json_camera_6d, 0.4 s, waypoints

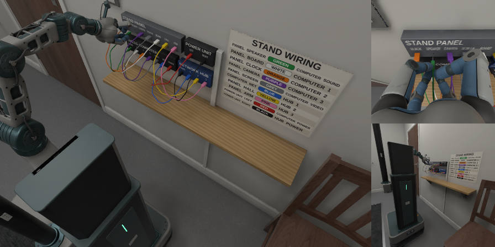R -277 -407 1121, 47 -17 86, 33 94 0, 9, tips 0 -14 158, 21 0 125, 0 14 161, -14 0 160. Base. Camera 1693, 0 -61 -80
{"arm": {"position": [-0.277, -0.407, 1.121], "rotation": [0.816, -0.286, -0.502, 0.333, 0.943, 0.003], "gripper": 0.009, "thumb": [0.000, -0.014, 0.158], "index": [0.021, 0.000, 0.125], "middle": [0.000, 0.014, 0.161], "ring": [-0.014, 0.000, 0.160]}, "base": [0.000, 0.000, 0.000]}

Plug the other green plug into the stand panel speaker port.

{"arm": {"position": [-0.274, -0.411, 1.124], "rotation": [0.812, -0.281, -0.511, 0.331, 0.944, 0.006], "gripper": 0.000, "thumb": [0.000, -0.014, 0.157], "index": [0.021, 0.000, 0.125], "middle": [0.000, 0.006, 0.157], "ring": [-0.006, 0.000, 0.157]}, "base": [0.000, 0.000, 0.000]}
